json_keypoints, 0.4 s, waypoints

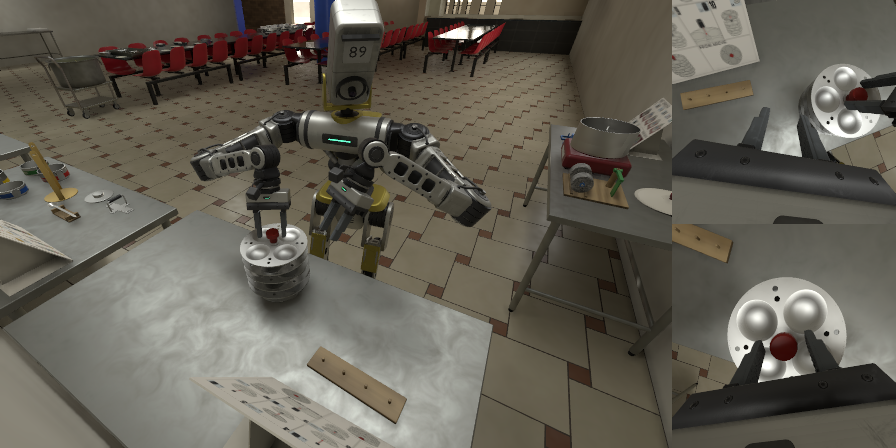R 430 -90 210, 28 10 -96, 35 -94 0, 56. L 457 95 285, 44 -35 -83, -63 -78 0, 40. Base. Camera 1003 310 740, -75 -28 -60, -34 94 -1
{"right": {"points": [396.3, -102.6, 324.4, 416.2, -54.7, 209.7, 443.1, -125.9, 209.9]}, "left": {"points": [404.2, 137.3, 383.8, 437.9, 72.0, 284.4, 475.6, 118.2, 284.7]}, "base": [0.0, 0.0, 0.000]}

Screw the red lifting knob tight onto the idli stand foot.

{"right": {"points": [428.4, -91.5, 328.1, 407.3, -59.2, 208.3, 449.2, -122.7, 208.0]}, "left": {"points": [404.1, 137.1, 383.6, 437.8, 71.8, 284.2, 475.5, 118.0, 284.5]}, "base": [-0.3, 0.0, 0.000]}
